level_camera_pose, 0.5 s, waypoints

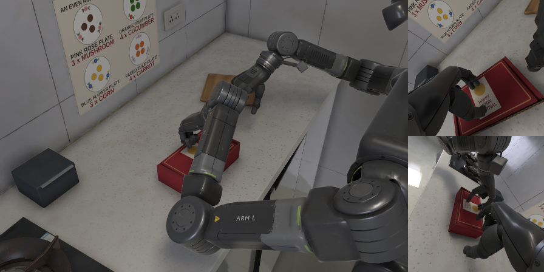R 117 646 934, -17 98 -12, -78 -21 -59, 44, tips 15 6 124, 15 88 125, 6 44 75, -10 40 66, -21 40 59. L -10 692 835, 4 100 -3, 79 -5 -61, 47, tips 15 -15 124, 24 -78 125, 6 -77 125, -10 -40 66, -21 -39 60. Base. Camera 777, 0 62 79, 100 0 0
R529661483483598488422479441044t500500500i500500500m500500500r500500500l500500500 L498673459504600497579495439047t500500500i500500500m500500500r500500500l500500500 B500500500

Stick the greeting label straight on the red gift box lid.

R529662483483598488422479441044t500501500m501500501l501500499 L497675460503600498579496439048t500501500
